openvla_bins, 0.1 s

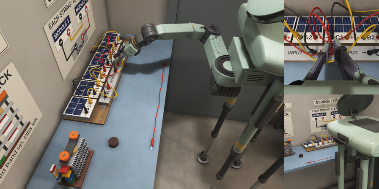R -135 -197 1165, -69 39 61, 17 -72 67, 11. Camera 806, -1 -68 -74

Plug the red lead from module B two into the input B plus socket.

128 128 128 128 128 128 4
